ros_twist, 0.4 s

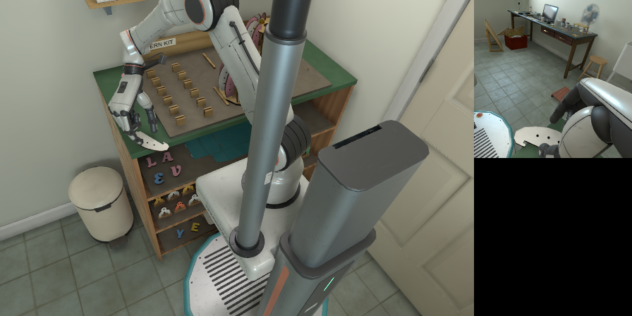R 446 237 904, -36 -19 -91, -46 89 -1, 25, tips 21 34 176, 21 100 178, 9 61 105, -14 57 94, -30 56 85. Base. Camera -352 417 1699, 54 -38 -75, -51 -86 7

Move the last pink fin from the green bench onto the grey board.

twist: {linear: {x: 0.000, y: 0.000, z: 0.010}, angular: {x: 0.00, y: 0.00, z: 0.00}}
gripper: {position: 0.025}
thumb: {thumb_x: 0.000, thumb_y: 0.000, thumb_z: 0.000}
index: {index_x: 0.000, index_y: 0.000, index_z: 0.000}
middle: {middle_x: 0.000, middle_y: 0.000, middle_z: 0.000}
ring: {ring_x: 0.000, ring_y: 0.000, ring_z: 0.000}
little: {little_x: 0.000, little_y: 0.000, little_z: 0.000}
cmd_vel: {linear: {x: 0.000, y: 0.000}, angular: {z: 0.000}}
